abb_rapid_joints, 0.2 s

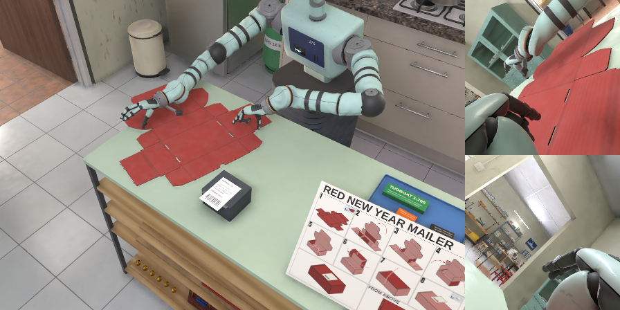R joints 80 25 -37 40 -18 -33 88, 869 -196 67, 74 -9 -67, 67 -7 74, 81, tips 13 -10 103, 18 89 104, 3 90 105. L joints 91 67 -78 117 66 -42 55, 553 75 44, 17 -17 -97, -68 69 -24, 60, tips 13 11 103, 13 -88 104, 5 -37 63. Torso joints 141. Base. Camera 1414 921 1102, -48 -51 -71, -73 68 1
T_ROB_R: MoveAbsJ [79.5,25.5,-37.4,39.9,-17.7,-33.2,88.1], vmax, fine, tool0;
T_ROB_R: g_MoveTo 80.6;
T_ROB_R: Set_thumb [12.5,-10.5,103.2];
T_ROB_R: Set_index [17.8,89.1,104.2];
T_ROB_R: Set_middle [3.4,89.7,105.3];
T_ROB_L: MoveAbsJ [91.1,67.3,-78.4,117.2,65.6,-41.7,54.9], vmax, fine, tool0;
T_ROB_L: g_MoveTo 60.4;
T_ROB_L: Set_thumb [13.3,10.7,103.0];
T_ROB_L: Set_index [12.9,-87.6,104.3];
T_ROB_L: Set_middle [4.9,-36.8,62.6];
Set_torso [141.3];
Set_base [0.0,0.0,0.0];

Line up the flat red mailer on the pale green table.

T_ROB_R: MoveAbsJ [78.7,24.4,-37.1,38.3,-21.9,-32.0,91.1], vmax, fine, tool0;
T_ROB_R: g_MoveTo 80.4;
T_ROB_R: Set_thumb [13.0,-10.4,103.5];
T_ROB_R: Set_index [17.8,89.0,104.3];
T_ROB_R: Set_middle [3.4,89.6,105.3];
T_ROB_L: MoveAbsJ [89.0,66.3,-78.3,116.4,62.9,-41.0,55.3], vmax, fine, tool0;
T_ROB_L: Set_thumb [13.3,10.2,103.5];
T_ROB_L: Set_index [13.6,-89.1,104.2];
T_ROB_L: Set_middle [4.7,-36.4,62.0];
Set_base [0.0,0.1,0.0];
